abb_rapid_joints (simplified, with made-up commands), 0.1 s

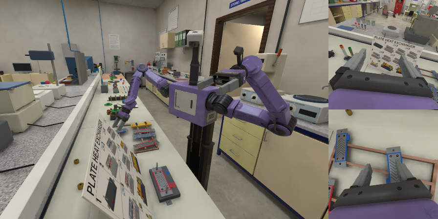R joints 159 53 -5 131 37 33 79, 489 -334 1012, 60 1 -80, 1 -100 -1, 67. L joints 147 103 87 130 -65 -83 -137, 428 371 1411, 93 -18 -31, -20 -98 -4, 94. Torso joints 838. Base. Camera 887 649 1505, -62 -71 -33, -76 66 2
T_ROB_R: MoveAbsJ [158.8,53.3,-4.8,130.8,37.4,32.9,79.1], v10, fine, tool0;
T_ROB_R: g_MoveTo 67.1;
T_ROB_L: MoveAbsJ [146.8,102.8,87.0,129.9,-65.3,-82.6,-136.9], v10, fine, tool0;
T_ROB_L: g_MoveTo 94.0;
Set_torso [838.1];
Set_base [0.0,0.0,0.0];

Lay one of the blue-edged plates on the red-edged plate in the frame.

T_ROB_R: MoveAbsJ [159.0,56.7,-8.9,127.9,34.6,33.1,79.1], v300, fine, tool0;
T_ROB_L: MoveAbsJ [146.8,102.9,86.9,130.0,-65.5,-82.5,-137.0], v10, fine, tool0;
Set_torso [839.0];
